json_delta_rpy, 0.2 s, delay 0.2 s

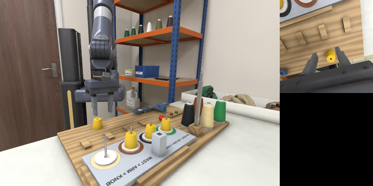R 76 -424 107, -1 -1 -100, -83 -55 1, 50. Base. Camera 150 -935 284, 13 97 -21, 99 -13 2

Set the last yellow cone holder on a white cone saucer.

{"arm": {"position": {"x": -3.9, "y": 4.9, "z": -7.0}, "rotation": {"roll": 0.1, "pitch": -0.2, "yaw": 0.2}}}
